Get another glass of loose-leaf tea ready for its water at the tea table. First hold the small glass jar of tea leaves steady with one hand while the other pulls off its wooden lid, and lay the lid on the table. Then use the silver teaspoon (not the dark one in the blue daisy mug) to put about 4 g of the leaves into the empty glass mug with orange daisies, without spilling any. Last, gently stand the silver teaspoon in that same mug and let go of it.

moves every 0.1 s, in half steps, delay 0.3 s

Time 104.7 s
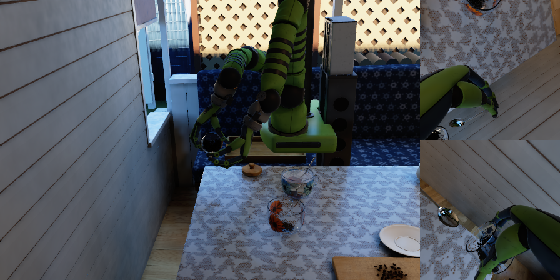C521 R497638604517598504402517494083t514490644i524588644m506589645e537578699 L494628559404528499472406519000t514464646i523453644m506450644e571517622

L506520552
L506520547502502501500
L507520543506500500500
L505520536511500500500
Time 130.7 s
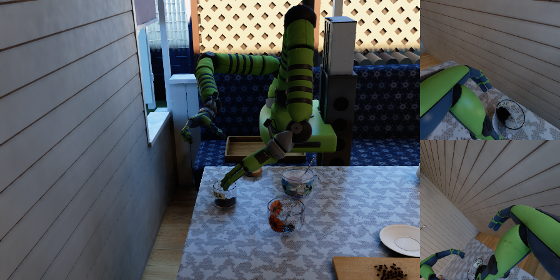C521 R491629600532531411407491463112t515478643i523604644m506604644e495591752 L514646549457579545572500569106t515520643i523399644m506398644e572531598

hold
hold
hold
R503498499
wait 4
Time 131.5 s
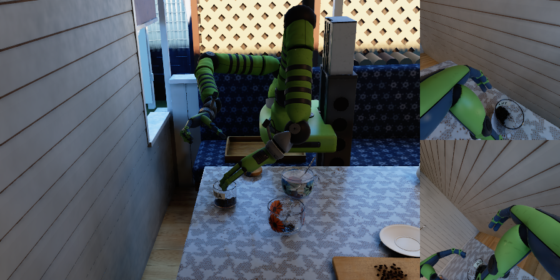C521 R491629600532531411407491463112t515478643i523604644m506604644e495591751 L514646549457579545572500569106t515520643i523399644m506398644e572531598

hold
hold
L498504506t500498500i500502500m500502500
L491514512t500496500i500504500m500505500
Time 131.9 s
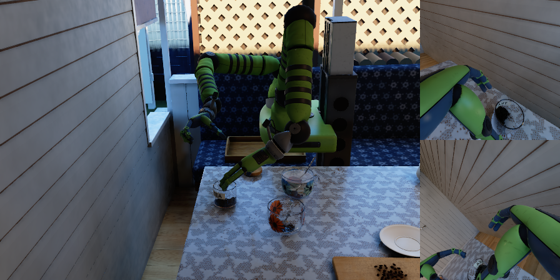C521 R491629600532531411407491463112t515478643i523604644m506604644e495591751 L514646549457579545572500569106t515520643i523399644m506398644e572531598

L481532523i500505500e502512484
L473546531i500502500m500501499
L472554534t500490502i500507501m500503500
L472552534t500499500i500501500m500501500
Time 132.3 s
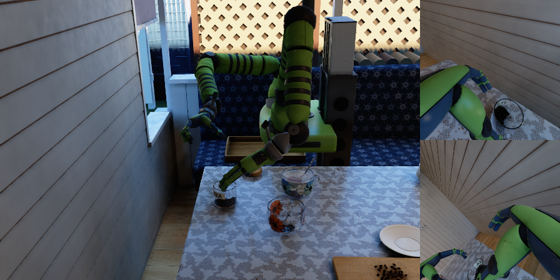C521 R491629600532531411407491463112t515478643i523604644m506604644e495591751 L512649551457579545572500569099t515516643i523402644m506402644e572532597

L474544529t500494501i500505500m500504500
L481536523t500504498i500497499m500499500
L487524517t500503499
L493514512
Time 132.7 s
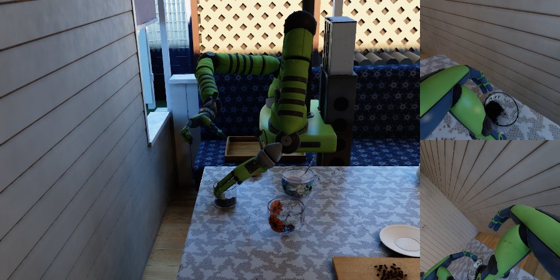C521 R491629600532531411407491463112t515478643i523604644m506604644e495591751 L507659557457579545572500569092t515512644i523406644m506404644e571536592

Lt500500499
Lt500501499
hold
L502498501t500501498
